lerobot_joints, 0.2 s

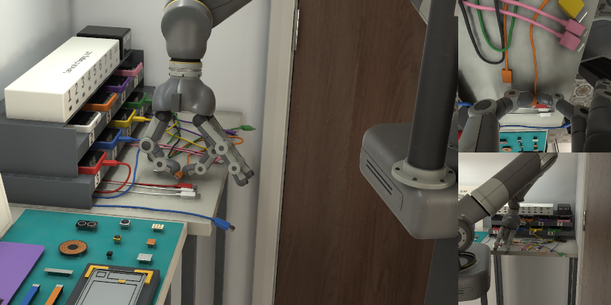R joints -15 53 65 108 -61 64 -170, 246 474 863, -21 5 -98, -34 -94 3, 3, tips 0 -14 157, 30 118 163, 0 13 160, -30 116 163. Torso joints 708. Base. Camera -944 607 1415, 90 -17 -39, -17 -99 4
{"j1.pos": -14.6, "j2.pos": 52.6, "j3.pos": 64.7, "j4.pos": 108.1, "j5.pos": -60.6, "j6.pos": 63.5, "j7.pos": -169.8, "grip.pos": 2, "thumb_x.pos": 0.0, "thumb_y.pos": -13.8, "thumb_z.pos": 157.2, "index_x.pos": 30.3, "index_y.pos": 117.8, "index_z.pos": 163.1, "middle_x.pos": 0.0, "middle_y.pos": 12.9, "middle_z.pos": 160.4, "ring_x.pos": -30.3, "ring_y.pos": 116.4, "ring_z.pos": 163.1, "t1.pos": 708.0, "forward.pos": 0.0, "left.pos": 0.0, "turn_left.pos": 0.0}

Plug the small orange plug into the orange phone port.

{"j1.pos": -15.1, "j2.pos": 51.6, "j3.pos": 65.3, "j4.pos": 107.3, "j5.pos": -59.5, "j6.pos": 65.7, "j7.pos": -169.6, "grip.pos": 0, "thumb_x.pos": 0.0, "thumb_y.pos": -10.9, "thumb_z.pos": 155.2, "index_x.pos": 30.3, "index_y.pos": 118.2, "index_z.pos": 162.1, "middle_x.pos": 0.0, "middle_y.pos": 5.4, "middle_z.pos": 156.3, "ring_x.pos": -30.3, "ring_y.pos": 114.0, "ring_z.pos": 165.0, "t1.pos": 708.1, "forward.pos": 0.1, "left.pos": 0.0, "turn_left.pos": 0.0}
